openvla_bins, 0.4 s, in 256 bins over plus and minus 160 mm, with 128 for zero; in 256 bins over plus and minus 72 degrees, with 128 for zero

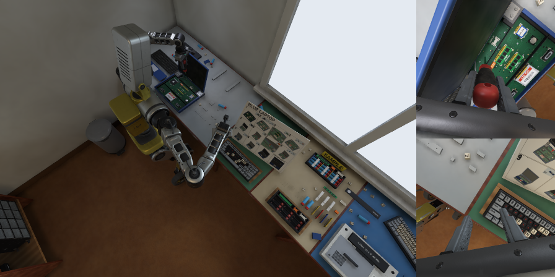R 82 -16 1207, 3 16 99, 100 3 -4, 48. L -171 -524 1406, 4 42 91, -49 80 -35, 32. Base. Camera 1268, -2 -41 -91

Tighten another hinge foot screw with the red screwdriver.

128 128 128 128 128 128 111 151 150 115 126 96 55 68 128 128 128
